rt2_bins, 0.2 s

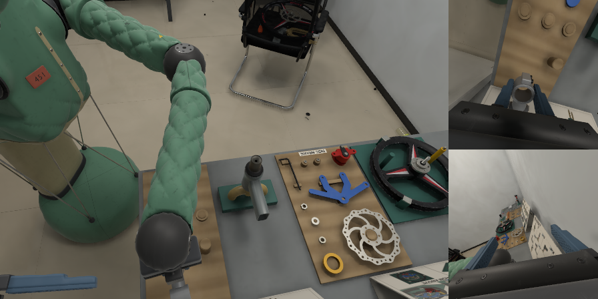R 699 -599 448, 91 33 -23, 30 -94 -16, 110. L 707 -436 113, -2 4 -100, 87 50 0, 39. Base. Camera 816 -568 772, -10 58 -81, 97 23 5

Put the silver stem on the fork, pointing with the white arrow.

0 128 128 128 128 128 128 0 128 128 130 126 127 132 254 128 128 128
